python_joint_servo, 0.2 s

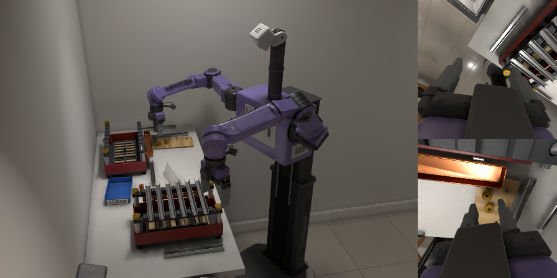R joints 83 112 92 111 -58 -102 38, 325 -563 972, 0 -1 -100, -13 -99 1, 41. L joints 141 18 17 64 5 -97 36, 601 301 1162, 0 0 -100, 0 -100 0, 94. Torso joints 782. Base. Camera 1299 1228 1975, -52 -72 -46, -81 59 -1
right.servo_j([1.447, 1.949, 1.611, 1.930, -1.005, -1.787, 0.670])
right.gripper.move(0.041)
left.servo_j([2.459, 0.313, 0.296, 1.114, 0.087, -1.701, 0.633])
left.gripper.move(0.094)
torso.move(0.782)
base.move(0.000, 0.000, 0.000)

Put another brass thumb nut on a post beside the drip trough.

right.servo_j([1.443, 1.946, 1.550, 1.930, -1.060, -1.705, 0.635])
left.servo_j([2.461, 0.315, 0.295, 1.117, 0.086, -1.698, 0.632])
